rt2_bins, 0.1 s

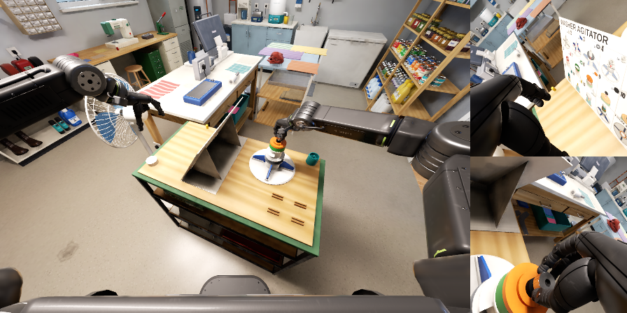R 642 -193 217, 6 -4 -100, 96 28 4, 16, tips 13 25 104, 21 52 105, 3 55 106, -8 36 47, -18 35 43. L 574 282 353, 1 -1 -100, -90 43 -1, 80, tips 12 7 104, 20 -86 105, 6 -85 105, -8 -34 55, -18 -33 50. Base. Head 0 49. Camera 133 0 669, 66 0 -75, 0 -100 0

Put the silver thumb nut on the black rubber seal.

0 128 127 128 127 127 86 249 127 127 129 128 129 128 128 128 128 128 128 128 128 128 128 128 128 128 128 128 128 2 128 128 128 128 128 128 128 128 128 128 128 128 128 128 128 128 128 128 128 128
